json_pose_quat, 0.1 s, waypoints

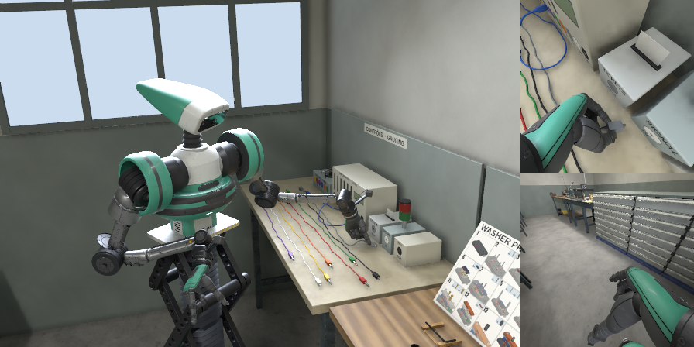R 277 -196 91, 60 0 -80, -1 -100 -1, 72, tips 15 -12 123, 15 106 124, 6 43 74, -10 40 66, -22 39 60. L 339 594 26, 61 -3 -79, 56 -69 46, 4, tips 15 -33 124, 16 -60 125, 7 -44 66, -10 -40 59, -21 -40 53. Base. Camera 1170 -859 850, -67 68 -30, 72 69 -5
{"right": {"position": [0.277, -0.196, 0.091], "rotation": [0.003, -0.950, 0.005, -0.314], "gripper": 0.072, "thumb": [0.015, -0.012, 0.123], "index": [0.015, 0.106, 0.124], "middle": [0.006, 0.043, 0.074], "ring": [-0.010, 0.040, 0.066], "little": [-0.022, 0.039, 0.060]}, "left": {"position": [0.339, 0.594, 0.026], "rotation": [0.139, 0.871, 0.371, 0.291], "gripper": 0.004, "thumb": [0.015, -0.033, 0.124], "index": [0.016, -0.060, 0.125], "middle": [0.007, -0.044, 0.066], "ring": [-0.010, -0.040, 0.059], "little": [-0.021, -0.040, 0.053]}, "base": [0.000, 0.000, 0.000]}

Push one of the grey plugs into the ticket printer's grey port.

{"right": {"gripper": 0.071, "index": [0.016, 0.106, 0.124], "little": [-0.021, 0.039, 0.060]}, "left": {"position": [0.338, 0.593, 0.036], "rotation": [0.138, 0.871, 0.369, 0.293], "gripper": 0.000, "thumb": [0.017, -0.051, 0.118], "index": [0.019, -0.043, 0.119], "ring": [-0.010, -0.041, 0.057]}}
